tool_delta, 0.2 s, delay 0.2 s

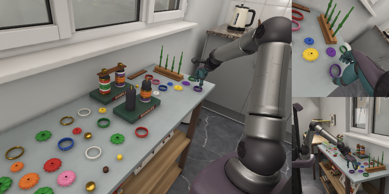R 351 488 983, 0 100 0, -4 0 100, 64, tips 15 8 124, 21 86 125, 4 87 126, -12 87 121, -27 88 109. Base. Camera 536, 4 53 85, 100 -8 0

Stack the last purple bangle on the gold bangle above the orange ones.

R500498528500500500489t500505500i500495500m500490500r500495500l500490500 B500500500
